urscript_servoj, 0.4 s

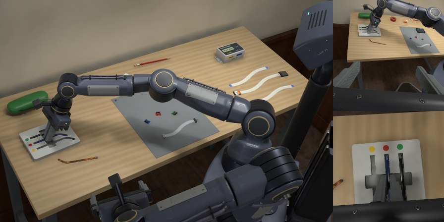R joints -3 85 48 21 -56 68 -34, 744 -17 18, 25 29 -93, 79 -62 2, 6. L joints 37 -5 -3 100 39 86 81, 369 315 311, 40 -73 -55, -82 -56 15, 110. Torso joints 509. Camera 171 953 1250, 12 -71 -69, -95 -28 12
servoj([-0.0536, 1.4868, 0.8297, 0.3745, -0.9747, 1.1817, -0.5859]) # right
rq_move(242) # right
servoj([0.6415, -0.0834, -0.0473, 1.7457, 0.6887, 1.5043, 1.4209]) # left
rq_move(0) # left
set_torso([0.509])

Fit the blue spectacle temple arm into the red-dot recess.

servoj([-0.0580, 1.4906, 0.8302, 0.3635, -0.9739, 1.1861, -0.5904]) # right
rq_move(207) # right
